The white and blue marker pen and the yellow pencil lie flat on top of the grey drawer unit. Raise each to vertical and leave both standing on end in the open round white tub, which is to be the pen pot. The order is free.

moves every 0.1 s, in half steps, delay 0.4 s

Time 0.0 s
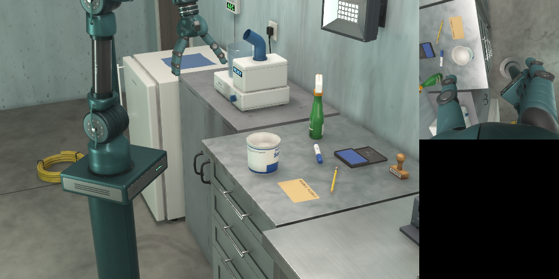C525 R488626666516597484404512475126t500424645i535574647m512574647r488574647l465574647

hold
Ri500503499l500503499
Ri500511495l500511495
Ri500517491l500517491
Ri500519489l500519489
Ri500516489l500516489
Ri500512491l500512491
Ri500508493l500508493
Ri500505496l500505496
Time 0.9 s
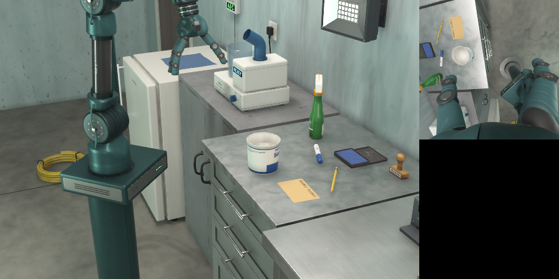C525 R488626666516597484404512475126t500424645i535589639m512574647r488574647l465589639

hold
R506504500500496500500t500504500m500496500r500496500
R513508501499490501500t500507500m500493500r500493500
R530518503496480502500t500510500m500491500r500491500
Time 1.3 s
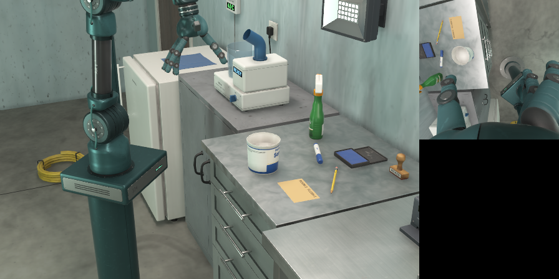C525 R488626667516597484404512475126t500424644i535602630m512574647r488574647l465602630

R550528504492468503500t500510499m500490499r500490499
R571540505489452503500t500509499m500490499r500490499
R588552506488440505500t500508500m500490500r500490500
R597560509489434503500t500507500m500490500r500490500
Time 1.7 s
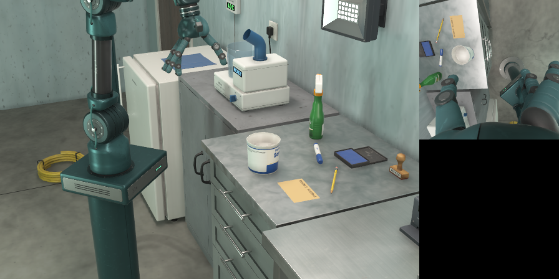C525 R491627667516597484406511469118t500430645i535603629m512566647r488566647l465603629

R603564511489432503500t500507499m500489500r500489500
R601564513489430501500t500507499m500488497r500488497
R601568513490430499500t500508499m500488493r500488493
R597570512491430498500t500509500m500489489r500489489
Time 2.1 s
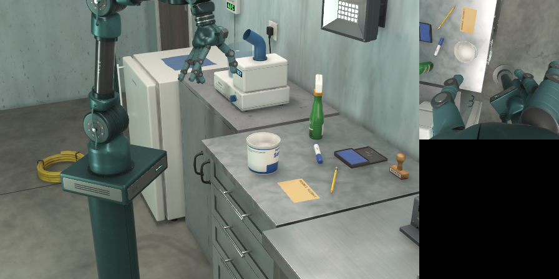C525 R506636668519597483422504438096t500439645i535603629m512554647r488554647l465603629

R596572513491432498500t500510499m500490487r500490487
R594574515493432496500t500510496m500490491r500490491
R594576515494432495500t500511491m500496495r500496495
R591578515497434495500t500510489m500497498r500497498
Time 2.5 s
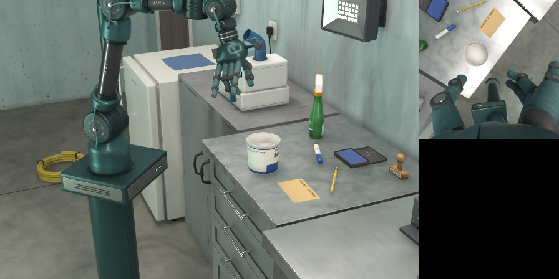C525 R525649670525596487457498410073t500447644i535603629m512538640r488538640l465603629

R590578516498434493500t500510487m500497500r500497500
R587582516500436492500t500509490
R587584516499436489500t500506497m500499500r500499500
R586586518501436487500t500502502i500497503m500495498r500495498l500497503
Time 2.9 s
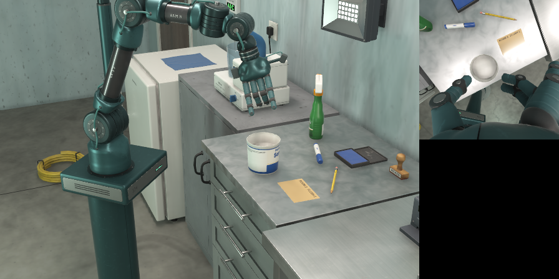C525 R543663673531595495500495400051t500460638i535603629m512529631r488529631l465603629

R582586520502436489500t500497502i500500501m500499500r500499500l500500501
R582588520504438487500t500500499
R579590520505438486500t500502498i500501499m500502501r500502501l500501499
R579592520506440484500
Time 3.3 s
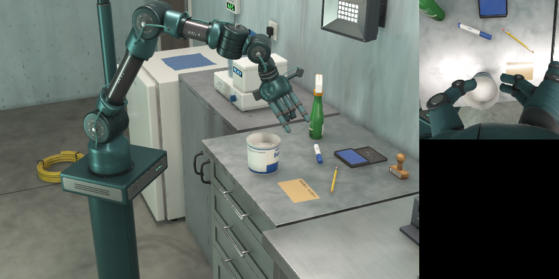C525 R559678677536593508540493409040t500468629i535602629m512526630r488526630l465602629

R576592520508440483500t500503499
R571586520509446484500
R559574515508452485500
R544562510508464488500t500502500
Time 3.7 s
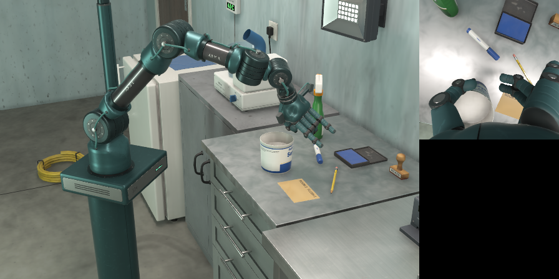C525 R574695681536590525573490432040t500469629i535601630m512526631r488526631l465601630

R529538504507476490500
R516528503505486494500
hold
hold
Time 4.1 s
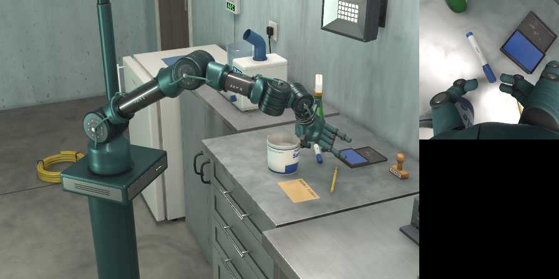C525 R586708685533586540589486457038t500470628i535601630m512527631r488527631l465601630

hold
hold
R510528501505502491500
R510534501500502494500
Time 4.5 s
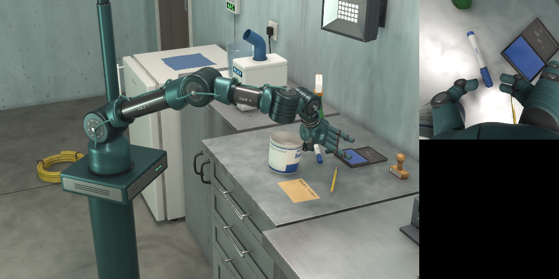C525 R586709685529587540592486463037t500471628i535601630m512527631r488527631l465601630

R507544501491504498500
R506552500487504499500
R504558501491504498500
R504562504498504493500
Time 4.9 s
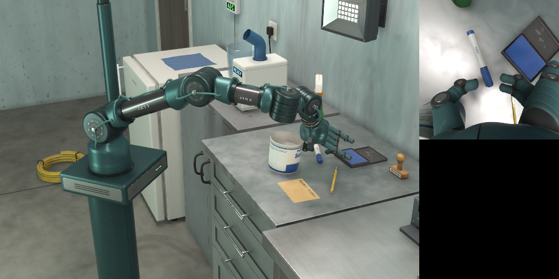C525 R587710685528589537592486463037t500471628i535601630m512527631r488527631l465601630

R504562504
R497564506t500501500m500498500r500498500
Rt500504500m500495500r500495500
R504500493500502497500t500499500m500501500r500501500
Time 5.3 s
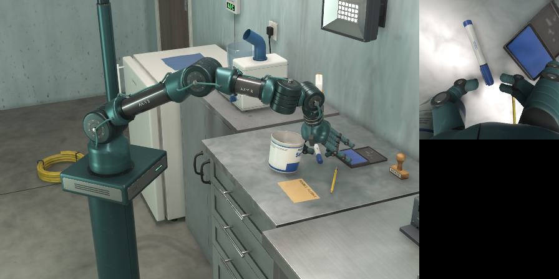C525 R588712684523594526592487463037t500471628i535601630m512527631r488527631l465601630

Rt500499500m500502500r500502500
hold
R509504502
hold
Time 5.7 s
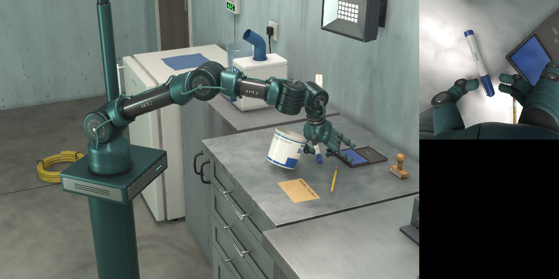C525 R588717687517596524593493464033t500473628i535601630m512524631r488524631l465602630

hold
hold
hold
hold
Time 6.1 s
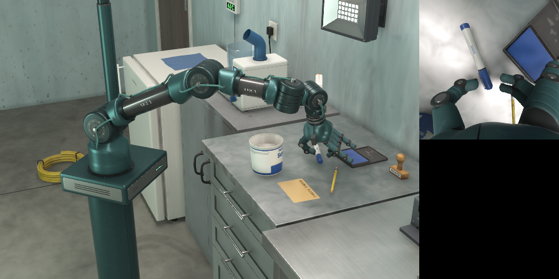C525 R588713686522594525592488463037t500471629i535601630m512527631r488527631l465602630

R500498500t500501500m500499500r500499500
R494490497t500505500m500496500r500496500
R488476495499498499500t500506500m500495500r500495500
R474454490499494499500t500501500m500499500r500499500
R461434487497490497500t500503499i500500499m500497499r500497499l500499500
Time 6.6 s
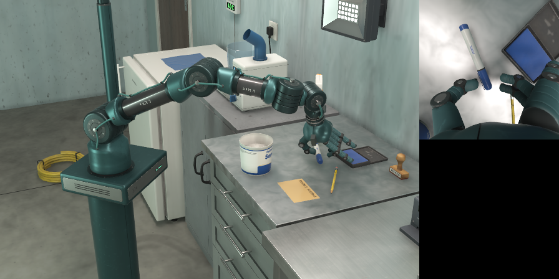C525 R589713686523594526592488463037t500471628i535601630m512527631r488527631l465602630

R445414480496488496500t500499500i500501499m500498500r500498500l500501499
R431400478494484495500t500502500i500502498
R415404472493482493500t500503498i500502498m500496499r500496499l500502498
R403418470490480493500t500501500i500503497m500499500r500499500l500503497
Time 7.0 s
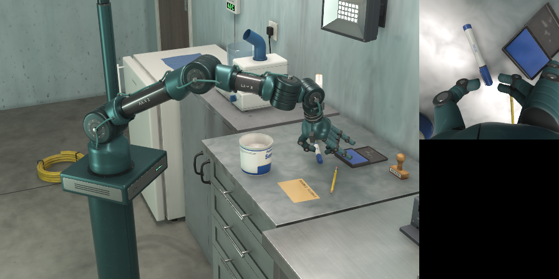C525 R585707685523594526593486465030t500475628i535601631m512523631r488523631l465601630

R392450471488478492500t500502499m500498499r500498499
R389480471487478494500t500500501i500503498m500501501r500501501l500503498
R398508473488478495500
R415522478487482496500i500503497l500503497
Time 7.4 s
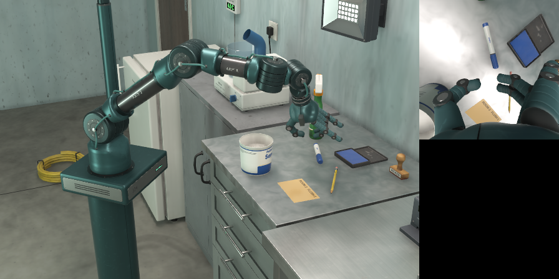C525 R572689680525594524595481475026t500476628i535599632m512520630r488520630l465599632

R440526484491486498500
R463520491493492499500
R484512494
hold
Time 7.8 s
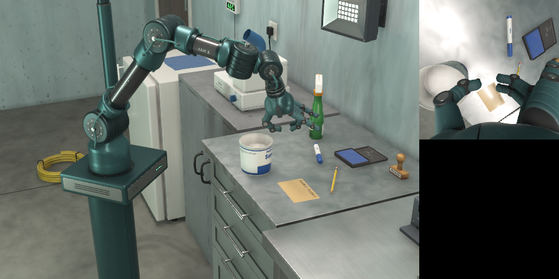C525 R552686675526594521596475491026t500476629i535601631m512520631r488520631l465601631

R500500500
hold
hold
R500506500t500502499m500499499r500499499
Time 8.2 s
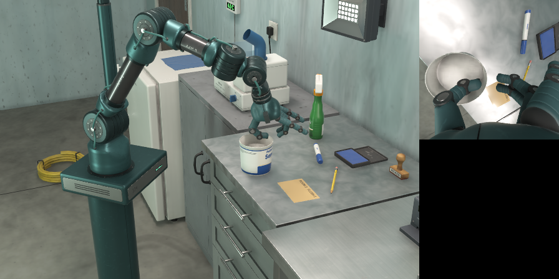C525 R546690673526595518597474496026t500476629i535602629m512521631r488521631l465602629

R501514501t500504499i500498502m500497499r500497499l500498502
R501526501t500501500i500501500m500499500r500499500l500501500
R501534501t500502499i500498501m500498499r500498499l500498501
R501538501t500504499i500495504m500497499r500497499l500495504
R501538501t500501500i500501499m500500501r500500501l500501499
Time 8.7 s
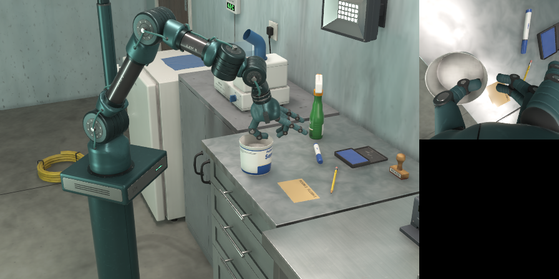C525 R546691673526595518597474496024t500477628i535602629m512520630r488520630l465602629

R501530501i500504496m500501501r500501501l500504496
R501522501i500508493l500508493
Ri500504496l500504496
R500504500i500504496l500504496
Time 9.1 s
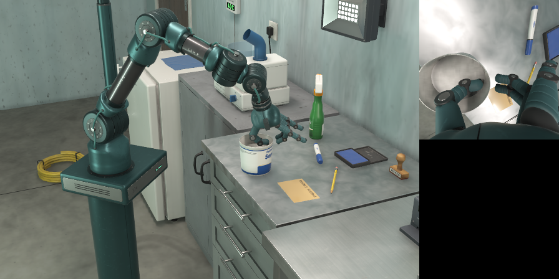C525 R546697674526595518597474496019t500480628i535596635m512518630r488518630l465596635

Ri500501499l500501499
Rt500503500i500501499m500496500r500496500l500501499
Rt500505500m500495500r500495500
Rm500495500r500495500
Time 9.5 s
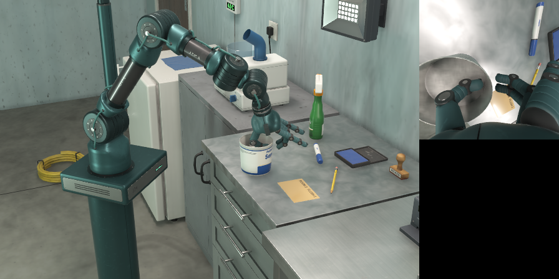C525 R546700674526595518597474496021t500479628i535602630m512519631r488519631l465602630

Rt500504500m500495500r500495500
Rt500503500m500495500r500495500
Rt500503500m500495500r500495500
Rt500504500m500495500r500495500
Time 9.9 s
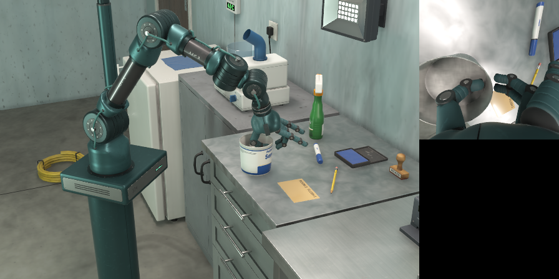C525 R546700674526595518597474496014t500482628i535602629m512515631r488515631l465602629

Rt500504500m500495500r500495500
Rt500505500m500495500r500495500
Rt500501499i500500501m500500499r500500499l500500501
R503500500t500502497i500496504m500499498r500499498l500496504
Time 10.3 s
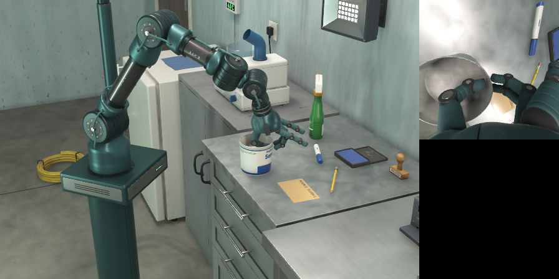C525 R546700674526595518597474496005t500485629i535602629m512509631r488509631l465603629

R508500500t500503497i500494505m500498498r500499498l500494505
R518500500i500492506l500492506
R530498500t500505498i500493505m500497499r500497499l500493505
R541498499i500493505l500493505
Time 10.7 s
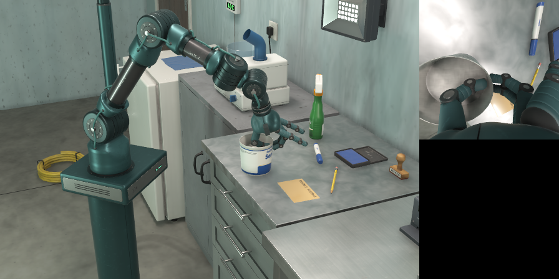C525 R546700674526595518597475496001t500487629i535602629m512507630r488506630l465602629

R548498497i500493504l500493504
R548498497i500493504l500493504
R545498497t500505497i500493504l500493504
R538498499t500504498i500493504m500498499l500493504
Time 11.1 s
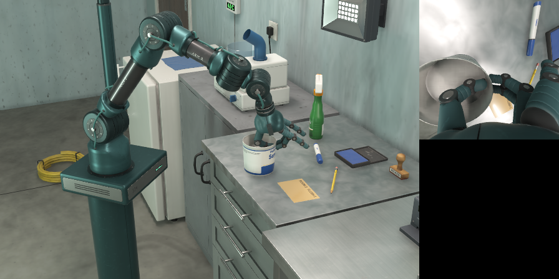C525 R550700673526595518597475496000t500487629i535593637m512506630r488505630l465593637

R528498498
R517498499t500502499i500499500m500499499r500499499l500499500
Rt500500501i500504498m500500499r500499500l500504498
Rt500499500m500501500r500501500
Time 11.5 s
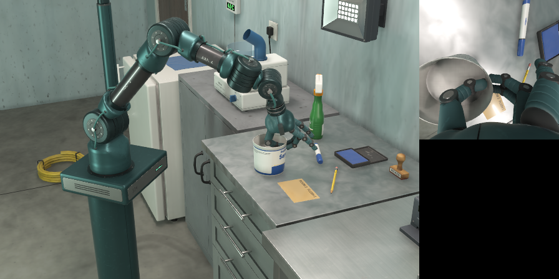C525 R559700673525595518597475496000t500487629i535584642m512506630r488505630l465584642

R500500500m500501500
Rt500498500m500501500r500502500
Rm500502500
Rt500495500i500502499m500506500r500506500l500502499
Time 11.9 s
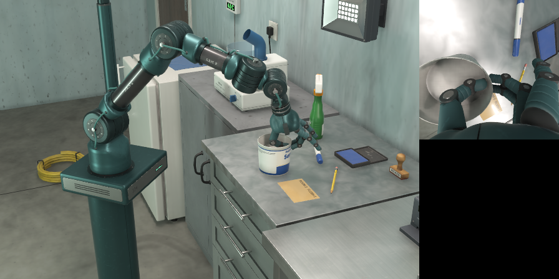C525 R561700673526595518597474496001t500486629i535586641m512507631r488506630l465586641

Rt500492499i500509494m500510500r500510500l500509494
Rt500493500i500512492m500510500r500511500l500512492
Rt500496499i500511492l500511492
Ri500508494l500508494
Ri500505496
Rl500503497
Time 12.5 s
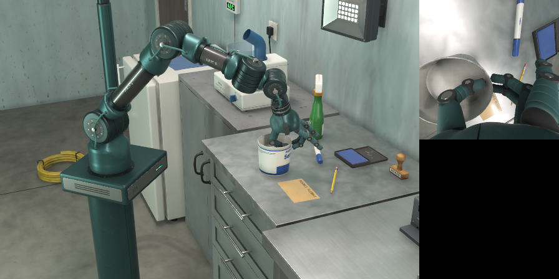C525 R561700673526595518597474496014t500481629i535591638m512514630r488513630l465591638

Ri500501499
hold
hold
R500494500t500497500i500502498m500504500r500504500
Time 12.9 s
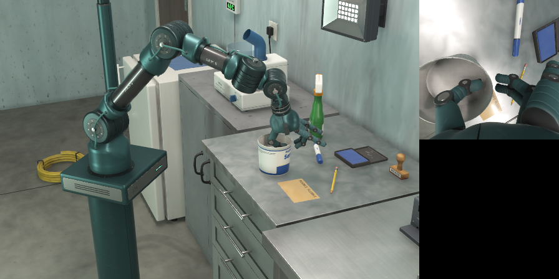C525 R561700673526595518597474496021t500479628i535602630m512519631r488519630l465601630

R500486500t500493500m500507500r500507500
R503472503t500493501m500507500r500507500
R507460507503502500500
R520448520507506498500
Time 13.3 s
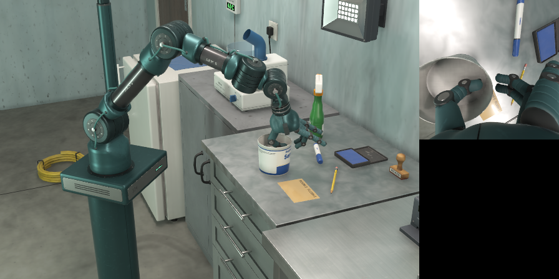C525 R561700673526595518597474496022t500478628i535601631m512519631r488519630l465602629

R532442534511508497500t500498500
R554450551517514496500
R570468557522518496500
R580504555530520497500
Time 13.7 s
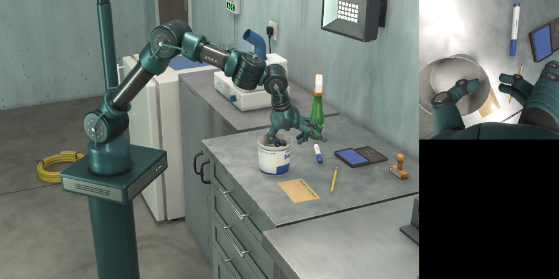C525 R562694674526595519597474495035t500473628i535601631m512526631r488526630l465602629

R577536542532522497500
R569576522533520500500
R558596507530518500500
R543604490526514501500
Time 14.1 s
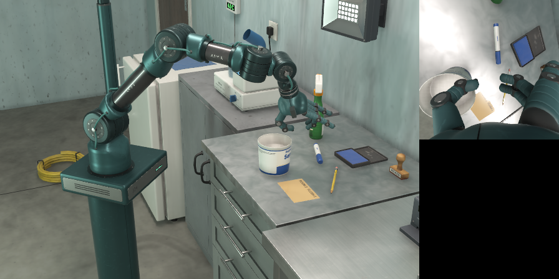C525 R572685683531592526595473483036t500472628i535601631m512526631r488527630l465602629

R532590488521510500500
R519566488513506501500
R509540492508504500500
R504518496
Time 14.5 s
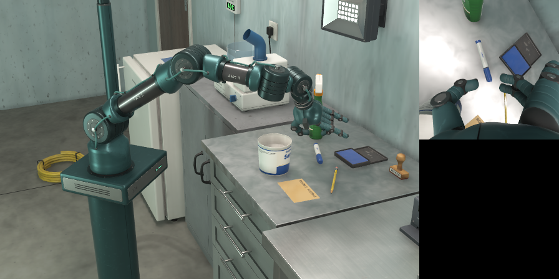C525 R585699687535585539592478466037t500472628i535601631m512526631r488527630l465602629

hold
hold
hold
R501504501495502503500
